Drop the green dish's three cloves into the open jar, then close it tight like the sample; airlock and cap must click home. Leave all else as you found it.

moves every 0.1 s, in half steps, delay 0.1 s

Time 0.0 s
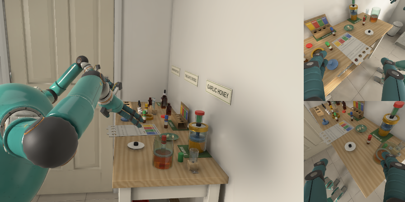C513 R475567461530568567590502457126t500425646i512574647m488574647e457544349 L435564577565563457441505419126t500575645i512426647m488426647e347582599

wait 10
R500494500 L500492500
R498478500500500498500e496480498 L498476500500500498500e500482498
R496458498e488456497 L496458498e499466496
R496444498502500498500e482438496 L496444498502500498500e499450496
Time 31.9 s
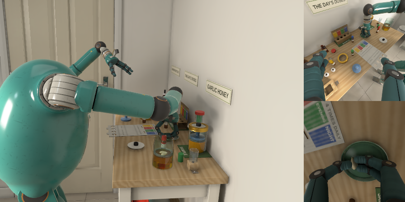C513 R522613532484599500599516500006t500487630i512507630m488512631e509556460 L457542608566563460445505417126t500575645i512426647m488426647e365556621

R499466496502502496500 L510556487515500522500t500489500i500511500m500511500
R497458490505506491500 L512576481522500535500t500491500i500511500m500511500
R497450475513508479500 L514582482525500541500t500493500i500511500m500511500
R495444461520510470500 L514576482527498544500t500494500i500511500m500511500
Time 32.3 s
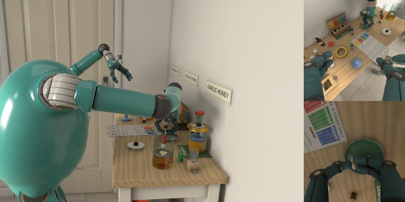C513 R522607531488599502599512498006t500487630i512507630m488512631e511553457 L459554605555577467444504417105t500562646i512440647m488440647e367553622

R490444448527514463500 L515578480528498548500t500494500i500511500m500511500
R489450442532516458500i500498500m500493496e504494386 L517586480530500550500t500494500i500511500m500511500
R486450432532518458500 L517590480530500548500t500493500i500511500m500511500e592500493
R484448419529520461500 L517590480527500544500t500492500i500511500m500511500e580488490
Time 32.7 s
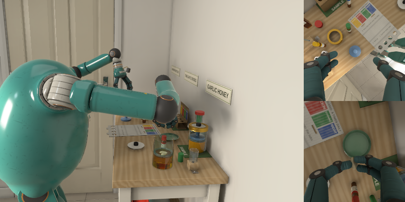C513 R521595521517596521598486488006t500487630i512507630m488512631e514550435 L461573602524596485444501417084t500554646i512453647m488453647e381549622

R484444405521524474500 L512576485520500531500t500491500i500512500m500512500e553480493
R485446397511526491500 L505554493512500516500t500491500i500512500m500512500e525482497
R488452392499528506500 L500532498503500506500t500491500i500512500m500512500e506490501
R488454390492528515500 Lt500491500i500506500m500506500
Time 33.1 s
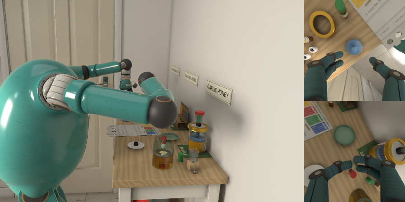C513 R519583501540586531590470467005t500487629i512506630m488511630e510545410 L463589599501600500443500418060t500544646i512467647m488467647e393546621

R490462388487528523500 Lt500489500i500506500m500506500
R491472384482526530500 Lt500488500
R490492388482524528500 Lt500495499i500505499m500505499
R491516398490518519500 Lt500482494i500515495m500515495
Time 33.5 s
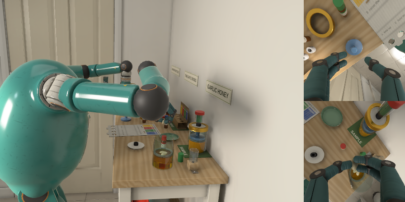C513 R517575476532594515585479451005t500487629i512506630m488511630e501533393 L463590599500600500443500418039t500532646i512475647m488475647e393545621

R493532429495512509500i500499501 Lt500495499i500503499m500503499
R496534465498508504500t500504497i500500501 Lt500486496i500507498m500507498
R499526490 L500500500t500504502i500492502m500492502
R502512498500500500500m500494497 Lt500505502i500493502m500493502
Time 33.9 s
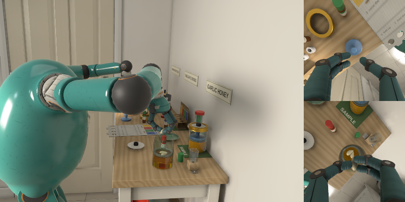C513 R515580460525597508581484443005t500487629i512507631m488511630e491527381 L463590599500600500443500418020t500520643i512483645m488483645e393545621

hold
hold
hold
Rt500502499m500497499
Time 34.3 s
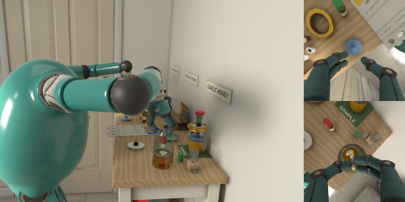C513 R515582460525597508581484443005t500487629i512507631m488511630e490527381 L463590599500600500443500418031t500525645i512477647m488477647e393545621

Rt500499500m500501500
Rt500498500i500502500m500502500
Rt500497500i500504500m500503500
Rt500496500i500505500m500504500
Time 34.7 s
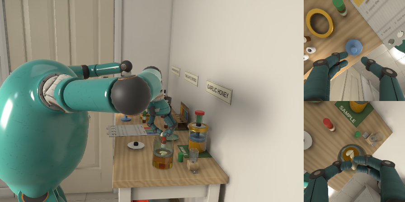C513 R515582460525597508581484443006t500486630i512507631m488512630e490527381 L463590599500600500443500418031t500525645i512477647m488477647e393545621

Rt500495500i500511500m500506500
hold
hold
hold
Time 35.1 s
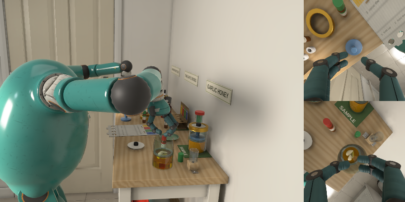C513 R515582460525597508581484443019t500481630i512516631m488517630e491527381 L463590599500600500443500418031t500525645i512477647m488477647e393545621

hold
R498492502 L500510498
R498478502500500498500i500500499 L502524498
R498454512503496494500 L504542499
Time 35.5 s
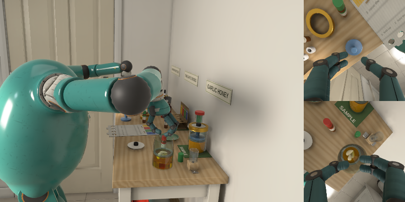C513 R515581460525597508581484443022t500480629i512519631m488519630e491527381 L463591599500600500443500418031t500525645i512476647m488477647e393545621

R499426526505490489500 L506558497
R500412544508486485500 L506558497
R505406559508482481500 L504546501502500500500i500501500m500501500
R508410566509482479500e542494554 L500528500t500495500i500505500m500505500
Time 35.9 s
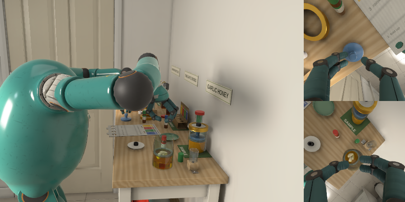C513 R515567465531594513583480447022t500480630i512519630m488519630e493525384 L464602598500600500443500418031t500525645i512476647m488476647e394550621

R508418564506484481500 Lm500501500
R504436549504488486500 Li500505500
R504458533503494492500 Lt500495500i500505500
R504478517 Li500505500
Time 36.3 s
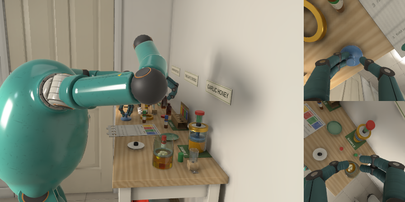C513 R517549478542588522585471456022t500480630i512519630m488519630e501523396 L464605598500600500443500418025t500520645i512481647m488475647e394552620

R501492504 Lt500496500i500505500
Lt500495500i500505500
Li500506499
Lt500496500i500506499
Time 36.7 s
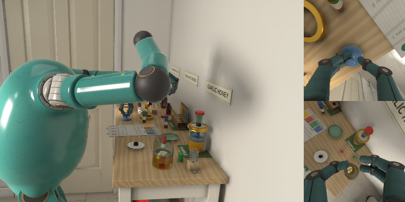C513 R517546480543588523585470457022t500480630i512519630m488519630e503523399 L464605598500600500443500418018t500515645i512486647m488474647e394552620

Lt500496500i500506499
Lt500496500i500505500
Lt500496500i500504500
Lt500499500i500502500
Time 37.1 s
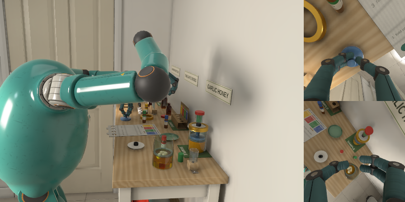C513 R517546480543588523585470457022t500480630i512519630m488519630e503523398 L464605598500600500443500418010t500511645i512492646m488475647e394552620

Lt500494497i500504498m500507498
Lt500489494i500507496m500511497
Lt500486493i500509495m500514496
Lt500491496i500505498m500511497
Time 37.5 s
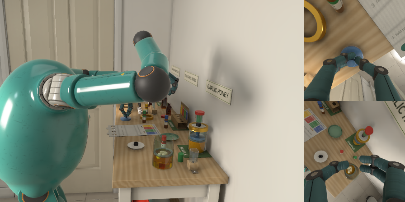C513 R517546480543588523585470457022t500480630i512519630m488519630e503523398 L464605598500600500443500418005t500508645i512496645m488476647e394552620

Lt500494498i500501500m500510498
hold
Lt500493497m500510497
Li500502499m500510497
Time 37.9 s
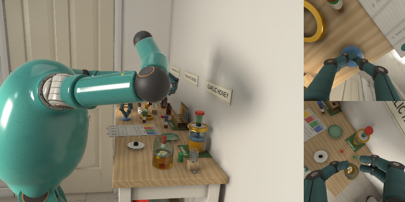C513 R517546480543588523585470457022t500480630i512519630m488519630e503523398 L464605598500600500443500418004t500508645i512498644m488476647e394552620

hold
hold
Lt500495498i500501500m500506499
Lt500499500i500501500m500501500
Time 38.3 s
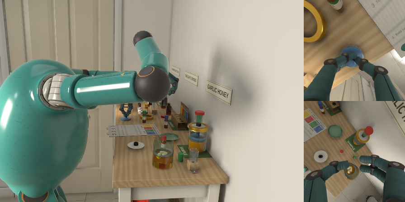C513 R517546480543588523585470457022t500480630i512519630m488519630e503523398 L464605598500600500443500418004t500508645i512498644m488476647e394552620

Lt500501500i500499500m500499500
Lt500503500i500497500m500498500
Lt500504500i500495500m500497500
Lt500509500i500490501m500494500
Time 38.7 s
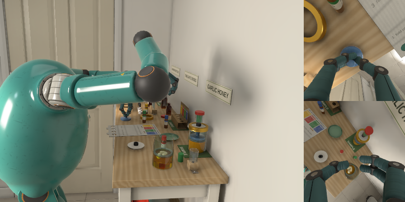C513 R517546480543588523585470457022t500480630i512519630m488519630e503523398 L464605598500600500443500418007t500510645i512497644m488474647e394552620

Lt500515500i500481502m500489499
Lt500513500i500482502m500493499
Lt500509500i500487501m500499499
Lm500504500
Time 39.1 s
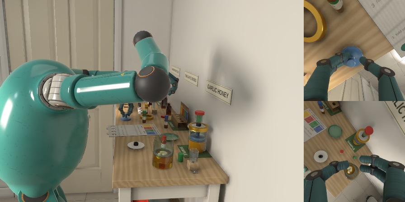C513 R517546480543588523585470457022t500480630i512519630m488519630e503523398 L464605598500600500443500418032t500523645i512481646m488466647e394552620

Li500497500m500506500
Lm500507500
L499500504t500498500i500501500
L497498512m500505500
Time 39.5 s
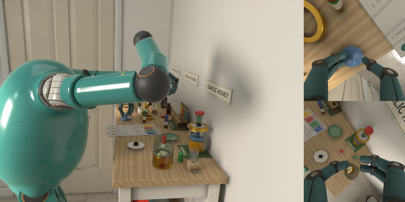C513 R517546480543588523585470457022t500480630i512519630m488519630e503523398 L464605598500600500443500418037t500527645i512475646m488471646e394552620

L496496516t500496499i500503500m500502500
L497498510t500499500i500501500
Lm500501500
L500500500i500499500
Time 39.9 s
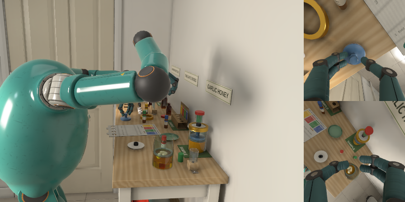C513 R517546480543588523585470457022t500480630i512519630m488519630e503523398 L463605600500600500443500418031t500524645i512477646m488475646e392551621

hold
hold
L502498500
Lt500495500i500504500m500504500
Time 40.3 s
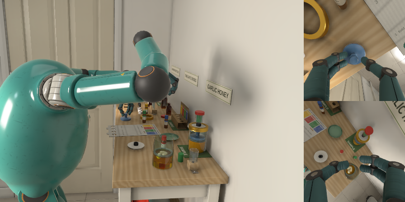C513 R517546480543588523585470457022t500480630i512519630m488519630e503523398 L463605600500600500443500418032t500525645i512476646m488476646e392551621

hold
Lt500495500i500504500m500504500
Lt500495500i500504500m500504500
Lt500496500i500504500m500504500
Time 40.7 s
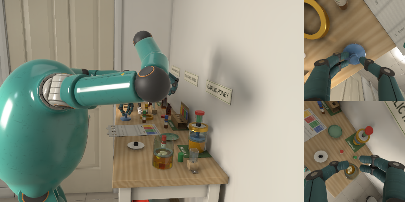C513 R517546480543588523585470457022t500480630i512519630m488519630e503523398 L464605600500600500443500418023t500520645i512480646m488479646e393551621

Lt500495500i500504500m500504500
Lt500501500i500504500m500504500
Li500504500m500504500
Li500505500m500499500
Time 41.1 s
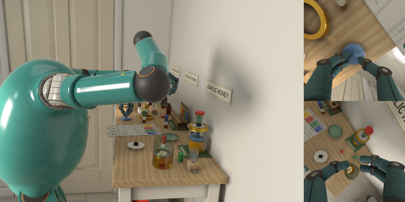C513 R517546480543588523585470457022t500480630i512519630m488519630e503523398 L464605600500600500443500418016t500516646i512484646m488483647e393551621

Li500505500
Lt500497499i500501499m500502499
Lt500489496i500505497m500509497
Lt500488496i500506497m500510497
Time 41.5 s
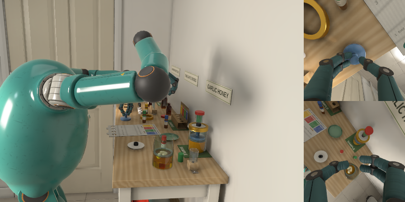C513 R517546480543588523585470457022t500480630i512519630m488519630e503523398 L464604600500600500443500418017t500519646i512487647m488483646e393551621

Li500507497m500507498
Lt500489496i500509497m500508498
Lt500487495i500511496m500510497
Lm500510496
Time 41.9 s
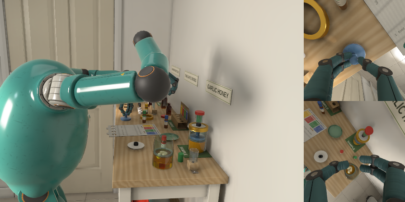C513 R517546480543588523585470457022t500480630i512519630m488519630e503523398 L464605600500600500443500418012t500516645i512487646m488486646e393551621

Lt500486494m500511496
hold
Rt500499501i500501501m500501501
Rt500490509i500510509m500510509
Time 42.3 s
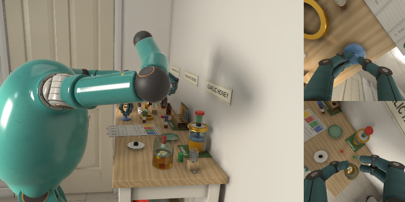C513 R517546480543588523585470457022t500480630i512519630m488519630e503523398 L464605600500600500443500418012t500516645i512487646m488487646e393551621

Rt500472517i500529517m500529517
Rt500457515i500545515m500545515
Rt500461507i500540507m500540507
Rt500471499
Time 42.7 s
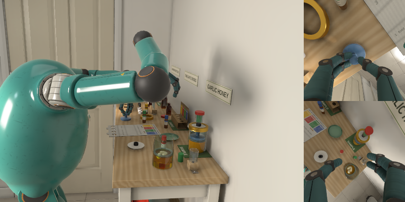C513 R517546480543588523585470457075t500454646i512546647m488546647e503523398 L464605600500600500443500418012t500516645i512487646m488487646e393551621

Ri500513498m500513498
hold
Rm500504499
hold
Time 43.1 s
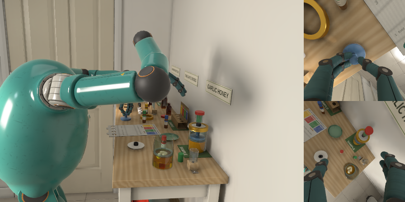C513 R517546480543588523585470457126t500426646i512572647m488572647e503523398 L464605600500600500443500418012t500516645i512487646m488487646e393551621

L500494500
L500480500
L500456500
L500422498
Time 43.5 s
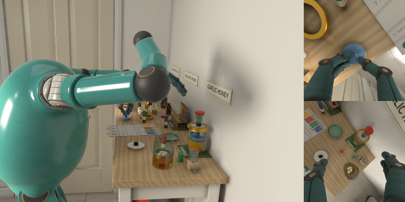C513 R517546480543588523585470457126t500425645i512573647m488573647e503523398 L464603600500600500443500418012t500516645i512487646m488486646e393550621

L498398500t500485493i500512495m500512495e508446503
R500500500 L500382500t500483492i500514494m500514494e506422501
L500378498t500481491i500515493m500516493e504404497
L498376498i500515494e503400492
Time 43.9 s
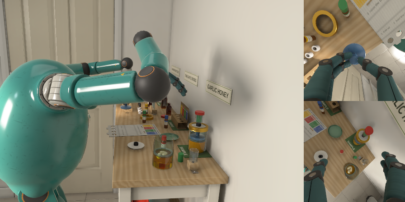C513 R517546480543588523585470457126t500425645i512573647m488573647e503523399 L464583600500600501443501418011t500515645i512487646m488487646e394539621

L498380500e502406488
L500386500498500500500e500412484
L500400498e498424482
L498430498e500446484
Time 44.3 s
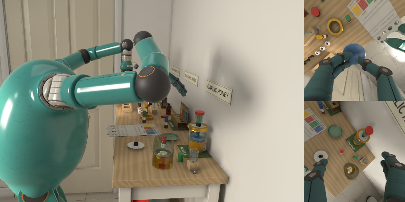C513 R517546481543588523585470457126t500425645i512573647m488573647e503523399 L464557600500600500443500417011t500515645i512487646m488487646e395518619

L498460500e499468490
L500484502e497486496
hold
hold
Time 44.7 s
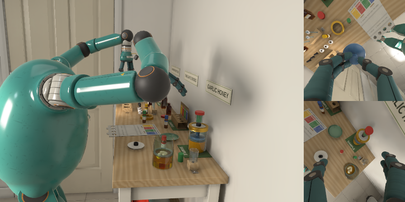C513 R517547480543588523585470457126t500425645i512573647m488573647e503523399 L463547600500600500444500417011t500515645i512488646m488487646e394510616

hold
hold
hold
B500500495
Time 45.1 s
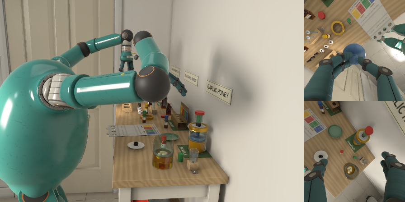C513 R517546480543588523585470457126t500425645i512573647m488573647e503523399 L463547601500600500444500417011t500515645i512488646m488487646e394510616

B500500485
B500500473
B500500461
B500499451
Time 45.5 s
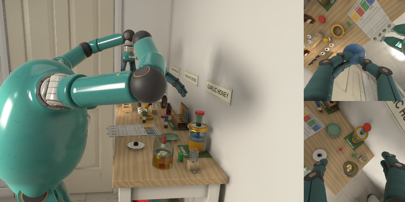C513 R517546476544588521583470453126t500425645i512573647m488573647e499523394 L468547598500600500440500420011t500515645i512488646m488487646e400510616

B500499442
B499500434
B499500428
B500500425
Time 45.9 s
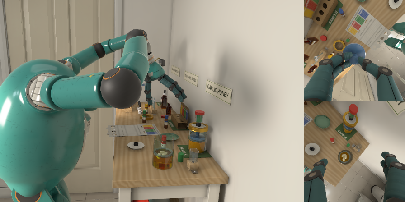C513 R514546455547588513574470440126t500425645i512573647m488573647e482523378 L487547584500600500427500431011t500515645i512488646m488487646e422510614

B500500424
B500499424
B500499427
B500500432
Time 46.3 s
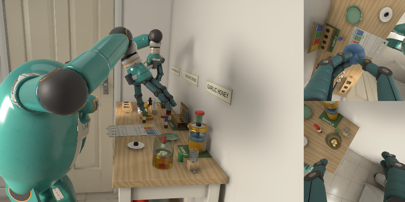C513 R503546429548588502558470424126t500425645i512573647m488573647e455523361 L507547561500600500413500450011t500515645i512488646m488487646e451510604

B500500438
B500500446
B500499456
B500499467
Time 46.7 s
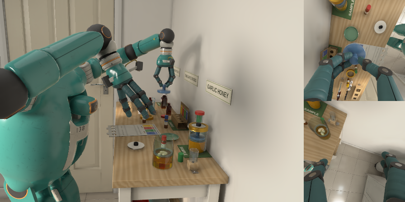C513 R491546410548587493542470415126t500425645i512573647m488573647e430523353 L519547538500600500406500467011t500515645i512488646m488487646e473510592

B500500479
B500500491
hold
hold
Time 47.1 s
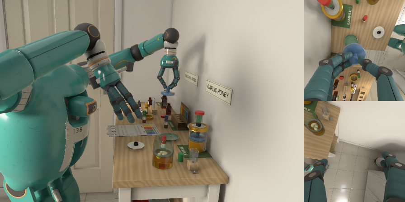C513 R485546403547587490536470412126t500425645i512573647m488573647e421523350 L522547529500600500403500474011t500515645i512488646m488487646e480510586

hold
hold
hold
L499490494
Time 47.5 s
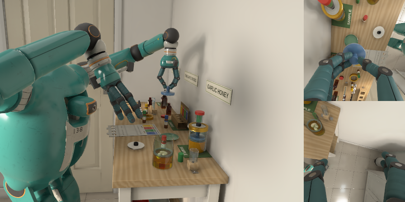C513 R485546403547588490536470412126t500425645i512573647m488573647e421523350 L522547529500600500403500474011t500515645i512488646m488487646e480510586

L499480480e504484484
L495484445500502500500e513472463
L491496412500504500500
L488508390500506500500
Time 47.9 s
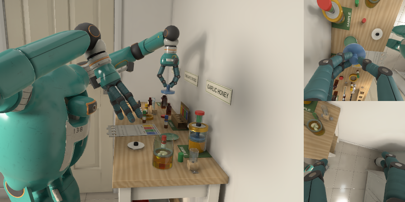C513 R485546404547587490536470412126t500425645i512573647m488573647e421523350 L522544524500600500403500474011t500515645i512488646m488487646e481507582

L489514382500506498500
L489518380500506498500
L487522381500506500500
L487528383500508500500e524500406
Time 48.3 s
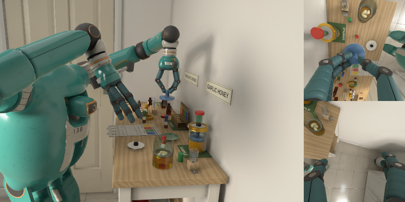C513 R485546403547588489536470412126t500425645i512573647m488573647e421523350 L519547499500600500402500479011t500515645i512488646m488487646e490506565

L489534384498508500500
L488542388498506500500
L489552396500506500500
L492566416500504498500
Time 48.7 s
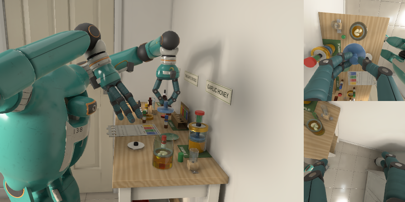C513 R485546403547588490536470412126t500425645i512573647m488573647e421523350 L517555474499600500401499484011t500515645i512488646m488487646e494508543

L493572441498504498500
L498558471
L501540492
L500520500
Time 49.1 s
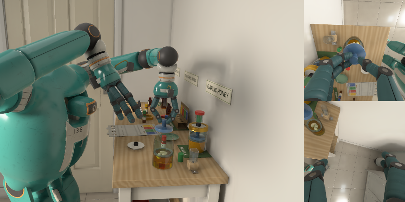C513 R485546403547588490536470412126t500425645i512573647m488573647e421523350 L515569460500600500401500487011t500515645i512488646m488487646e496515532

hold
hold
hold
L502512500502500498500
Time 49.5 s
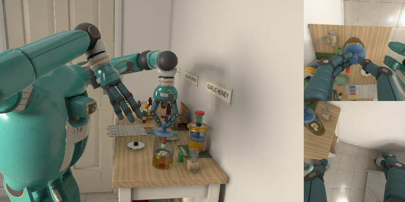C513 R485546403547588490536470412126t500425645i512573647m488573647e421523350 L515571460500600500401500487011t500515645i512488646m488487646e497516532

L502524498504500497500
L500526498
L500522498
L502524500
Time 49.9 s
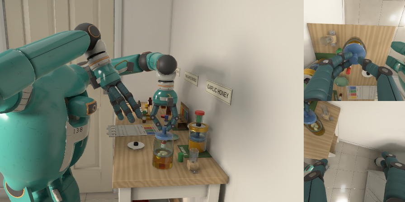C513 R485546403547588490536470412126t500425645i512573647m488573647e421523350 L515575460502600502401502487011t500515645i512488646m488487646e497518531

L500528500
L500528500
L500526500
L500522500t500482492m500517492
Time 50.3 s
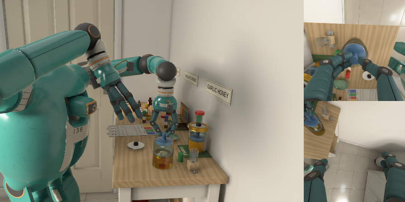C513 R485546403547588490536470412126t500425645i512573647m488573647e421523350 L516581460502600502401502487011t500515645i512488646m488487646e498521531

L500518500
L500510500
hold
L500500500
